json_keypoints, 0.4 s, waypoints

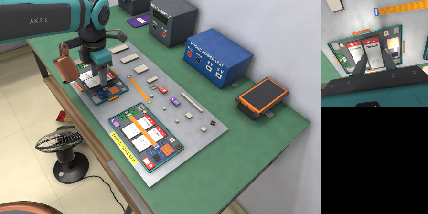R 476 403 37, 0 0 -100, 29 -96 0, 46. Camera 409 -185 561, 30 59 -75, 93 -37 8
{"arm": {"points": [476.5, 403.2, 157.0, 466.7, 434.7, 37.0, 485.8, 372.0, 36.9]}}

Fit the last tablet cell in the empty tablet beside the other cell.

{"arm": {"points": [476.8, 402.8, 148.1, 467.3, 433.3, 28.2, 485.7, 372.6, 28.0]}}
